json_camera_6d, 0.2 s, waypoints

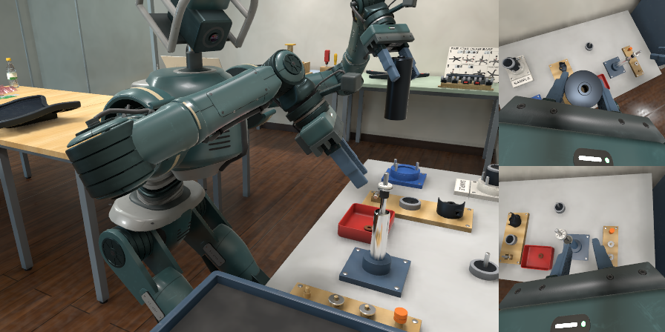R 180 14 676, 63 77 10, -24 32 -92, 38. L 347 -207 918, 30 91 -28, -89 17 -42, 49. Base. Camera 1245, -1 -94 -35
{"right": {"position": [0.180, 0.014, 0.676], "rotation": [0.740, -0.549, -0.389, -0.245, 0.320, -0.915], "gripper": 0.038}, "left": {"position": [0.347, -0.207, 0.918], "rotation": [0.334, -0.375, -0.865, -0.893, 0.170, -0.418], "gripper": 0.049}, "base": [0.000, 0.000, 0.000]}

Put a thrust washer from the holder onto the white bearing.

{"right": {"position": [0.147, 0.098, 0.651], "rotation": [0.747, -0.544, -0.382, -0.236, 0.319, -0.918], "gripper": 0.038}, "left": {"position": [0.347, -0.208, 0.918], "rotation": [0.341, -0.375, -0.862, -0.892, 0.160, -0.422], "gripper": 0.038}, "base": [0.000, 0.000, 0.000]}
